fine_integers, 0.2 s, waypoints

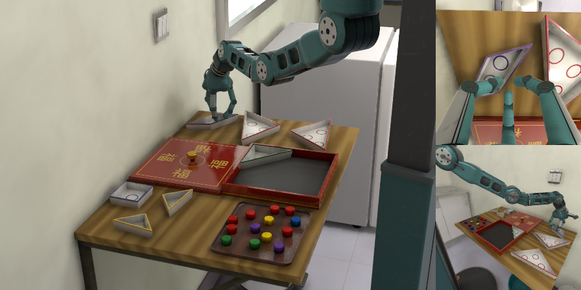R 653 -256 48, 0 0 -100, -98 21 0, 23, tips 0 -20 153, 17 10 153, -17 10 153. Base. Camera -495 1176 820, 57 -70 -43, -79 -61 -4
65281,-25634,4764,19771,-24350,-17,2301,0,-1957,15256,1732,1000,15257,-1719,992,15305,0,0,0

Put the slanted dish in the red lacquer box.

65209,-25705,3853,19771,-24353,-12,2317,0,-1932,15256,1749,995,15253,-1735,986,15301,5,0,-3
